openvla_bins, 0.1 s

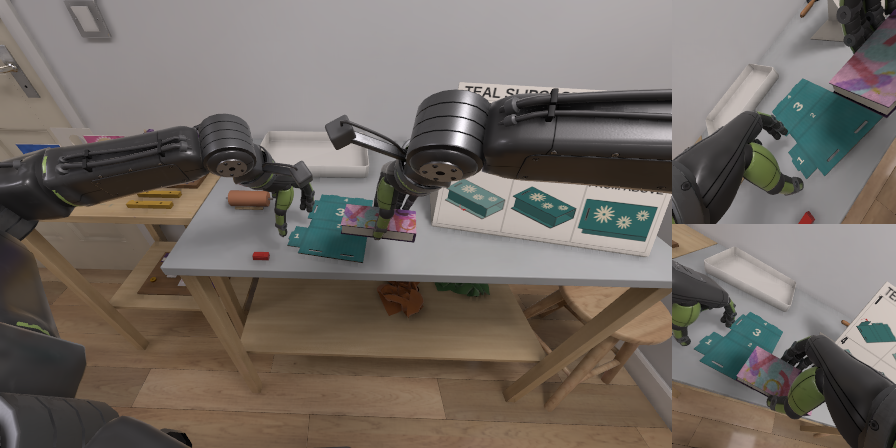R 75 -10 456, -16 72 67, 17 -65 74, 52, tips 16 12 124, 21 79 125, 4 79 125, -13 79 122, -27 78 109. L -84 -14 551, 0 75 66, -44 59 -67, 71, tips 15 -4 125, 23 -89 126, 7 -90 125, -10 -40 65, -21 -39 59. Base. Head 21 41. Camera 1209, 0 -75 -66

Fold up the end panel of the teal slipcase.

125 129 131 128 128 128 98 128 128 128 128 128 128 128 128 128 128 128 128 128 128 128 128 127 128 128 145 141 189 128 128 128 128 128 128 128 128 128 128 128 128 128 128 129 128 128 128 128 128
